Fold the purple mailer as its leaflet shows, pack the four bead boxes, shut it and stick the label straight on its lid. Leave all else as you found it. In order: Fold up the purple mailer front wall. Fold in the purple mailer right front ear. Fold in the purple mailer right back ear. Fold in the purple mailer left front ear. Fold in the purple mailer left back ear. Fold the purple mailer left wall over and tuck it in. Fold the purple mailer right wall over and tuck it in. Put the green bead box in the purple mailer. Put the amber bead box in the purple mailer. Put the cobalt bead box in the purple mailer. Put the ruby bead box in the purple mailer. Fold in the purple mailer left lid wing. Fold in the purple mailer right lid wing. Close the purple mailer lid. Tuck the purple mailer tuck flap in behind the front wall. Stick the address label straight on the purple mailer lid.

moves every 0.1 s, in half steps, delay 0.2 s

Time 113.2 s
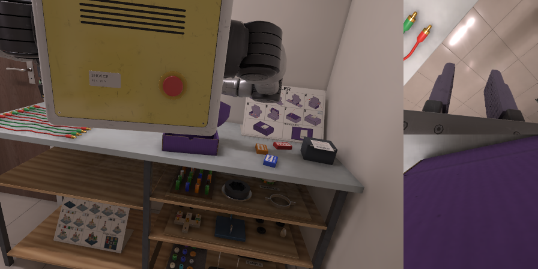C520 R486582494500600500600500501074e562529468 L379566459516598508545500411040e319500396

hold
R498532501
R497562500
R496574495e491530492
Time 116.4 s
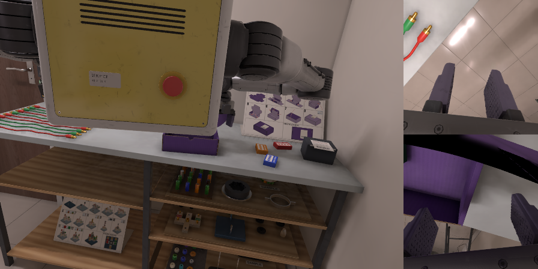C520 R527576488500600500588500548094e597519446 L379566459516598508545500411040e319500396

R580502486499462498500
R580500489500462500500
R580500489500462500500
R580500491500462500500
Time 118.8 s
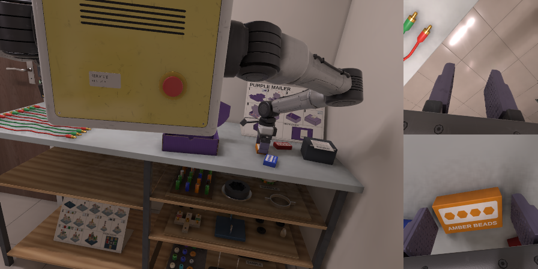C520 R578601496500600500512500599094e609518430 L379566459516598508545500411040e319501396

hold
R500500500500500500497
hold
hold
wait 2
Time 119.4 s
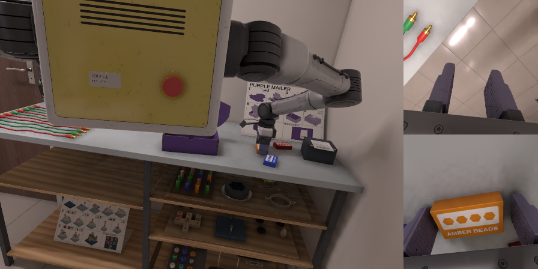C520 R577602496500600500512500599094e608519430 L379566459516598508545500411040e319501396

R500500500500500500497
hold
R500500500500500500497
hold
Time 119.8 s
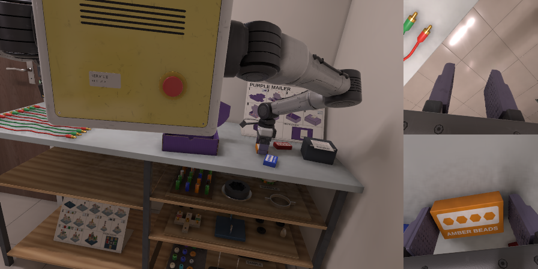C520 R577602496500600500512500599088e608519430 L379566459516598508545500411040e319501396

R500500500500500500497
hold
R500500500500500500497
hold
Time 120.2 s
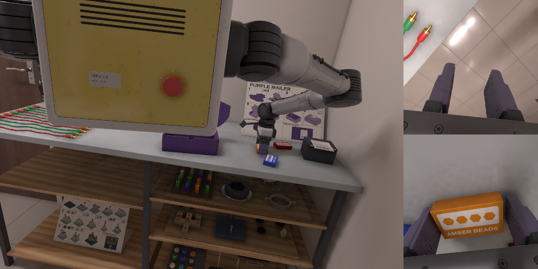C520 R577602496500600500512500599082e608519430 L379566459516598508545500411040e319501396

R500500500500500500497
hold
R500500500500500500497
hold
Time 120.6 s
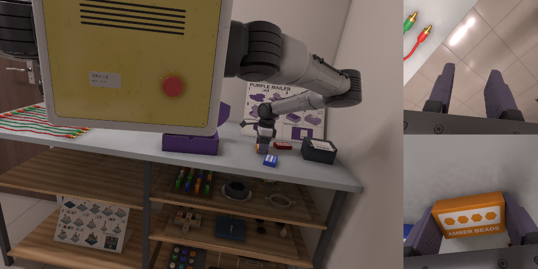C520 R577602496500600500512500599075e608519430 L379566459516598508545500411040e319501396

R500500500500500500497
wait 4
R495468497
R489434494
R486420493500508500500
R483422493500518500500
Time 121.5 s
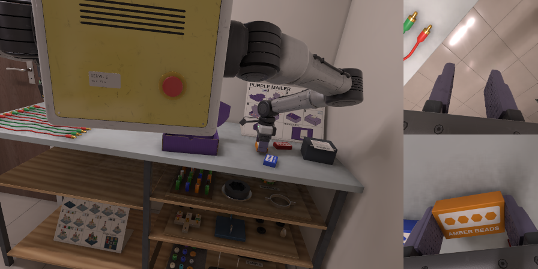C520 R576597496500600500512500599074e609518430 L379566459516598508545500411040e319501396

R475432490498526501500
R466446485498532501500
R456462480500536500500
R449476475500536500500
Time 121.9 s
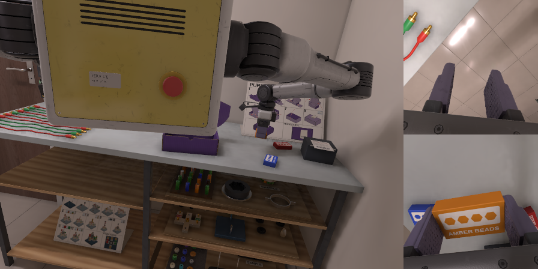C520 R572582494500600500527500596074e612512426 L379566459516598508545500411040e319501396

R445488473500536500500e497496508
R444494475498536501500e493498514
R444498475498536501500
R442500473500536500500
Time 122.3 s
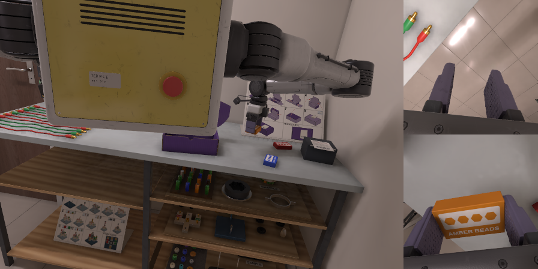C520 R561577488500600500553500585074e612511427 L379566459516598508545500411040e319501396

R441500472500536500500
R441500475500538500500
R441500477498538501500
R439500481498536501500
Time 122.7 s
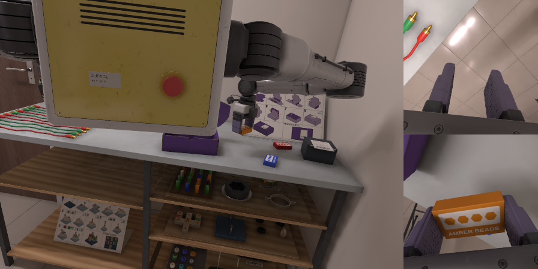C520 R548577482500600500574500567074e610513430 L379566459516598508545500411040e319501396

R437500486500536500500
R437500488500536500500
R437500494498536501500e466512543
R436500500500536500500
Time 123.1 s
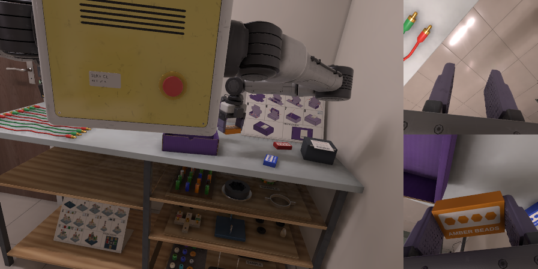C520 R534577479500600500590500544074e605516437 L379566459516598508545500411040e319501396

R437498504500536500500
R436500503498536501500
R435500504500534500500
R429500506500530500500
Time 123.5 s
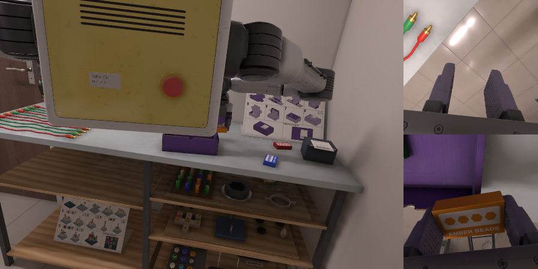C520 R520577478500600500598500518074e597520446 L379566459516598508545500411040e319501396

R416500507500518500500
R403500507e418518555
R403502507e415512552
R410506506
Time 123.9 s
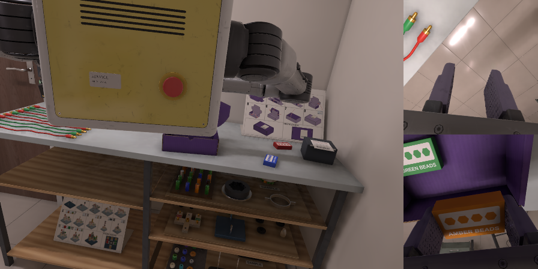C520 R503577480500600500600500500074e584525457 L379566459516598508545500411040e319501396

R437520504
R464530502
R487522501
hold
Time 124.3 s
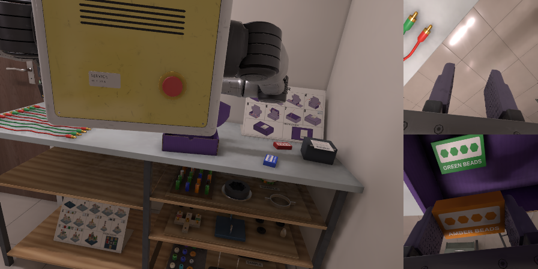C520 R486580481500600500600500501074e567528466 L379566459516598508545500411040e319501396

hold
hold
R500530500
R499562498
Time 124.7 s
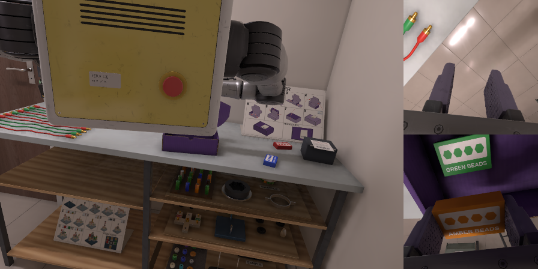C520 R485582481500600500600500501074e566530466 L379566459516598508545500411040e319501396

R500574497
R500568500
R500554500e493522492
R500538500500500500508e495512497
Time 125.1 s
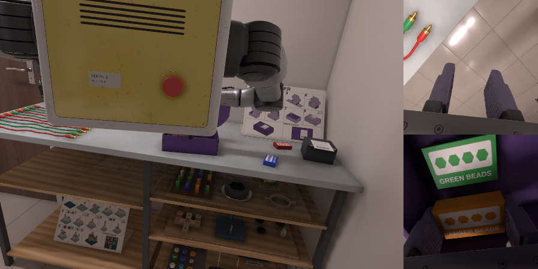C520 R485594481500600500600500501074e565536464 L379566459516598508545500411040e319501396

R500520500
hold
hold
hold
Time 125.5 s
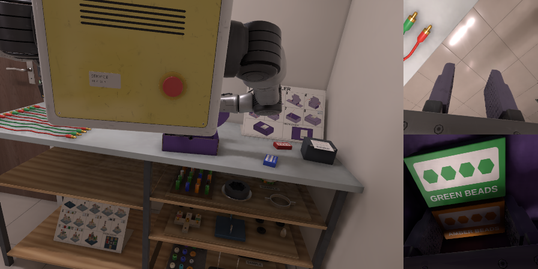C520 R485601481500600500600500501074e563539463 L379566459516598508545500411040e319501396

hold
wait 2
R500466500
R500428500
R508406501
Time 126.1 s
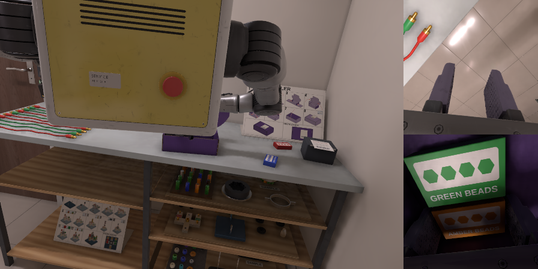C520 R485601481500600500600500501082e564539463 L379566459516598508545500411040e319501396

R520402499500500500512
R550422491500498500500e552450492
R580450486500494500500
R596476486499482498500
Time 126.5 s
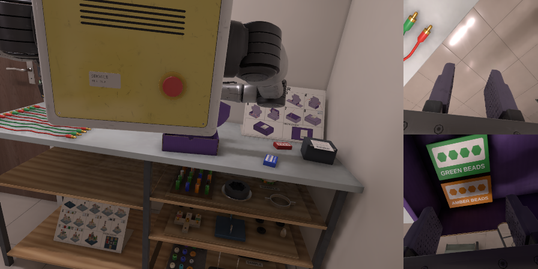C520 R487583481500600500600500501082e568531465 L379566459516598508545500411040e319501396

R599494486499468498500
R598502484500462500500
R598502484500462500500
R598502484500462500500
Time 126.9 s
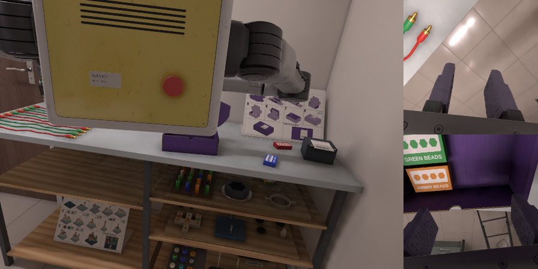C520 R507576478500600500599500514094e585523456 L379566459516598508545500411040e319501396

R599502486500462500500
R598502484499462498500
R598502484499462498500
R598502484500462500500
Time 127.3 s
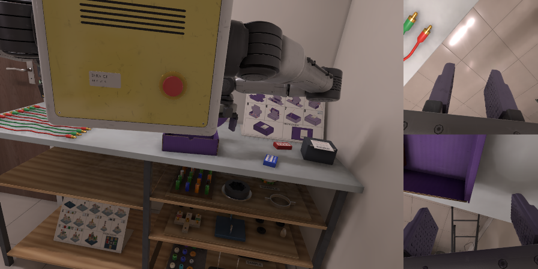C520 R528576474499600500591500542094e602518440 L379566459516598508545500411040e319501396

R599500486500462500500
R599500486500462500500
R596504486500462500500
R596512486502462499500
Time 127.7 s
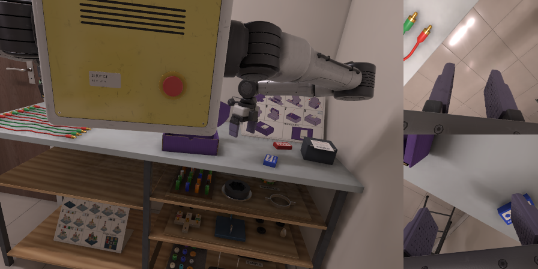C520 R550576471500600500575500567094e614512423 L379566459516598508545500411040e319501396

R593524485502462499500
R583540486499466498500
R573550490499474498500
R554550493500486500500
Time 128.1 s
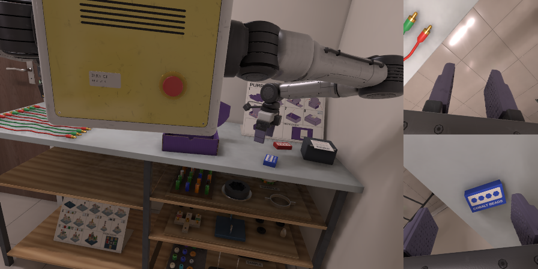C520 R571579468500600500553500585094e619506407 L379566459516598508545500411040e319501396

R540542494
R521522497
R507506499
hold
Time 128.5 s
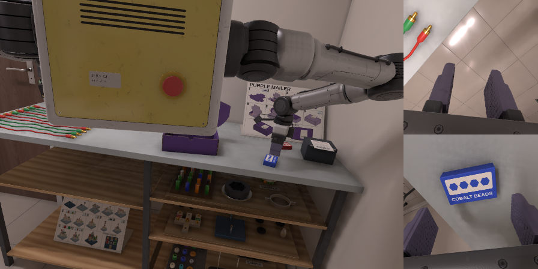C520 R584590466500600500542501591094e620506403 L379566459516598508545500411040e319501396

hold
R485514507500498500500
R472530514500496500500
R474540512
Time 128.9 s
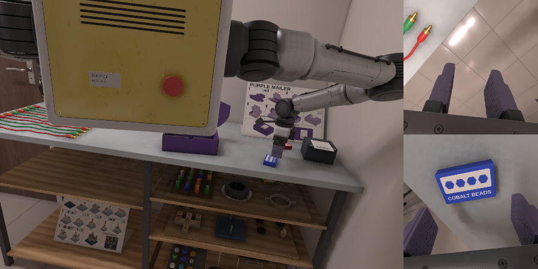C520 R585591466500600500542500591094e620506403 L379566459516598508545500411040e319501396

R485542505e491516529
R496536501
R500524503
R500514500
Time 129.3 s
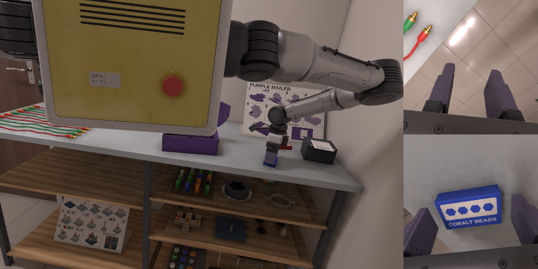C520 R580600468500600499540501592094e619510409 L379566459516598508545500411040e319501396

hold
hold
R500500500500500500497
hold
hold
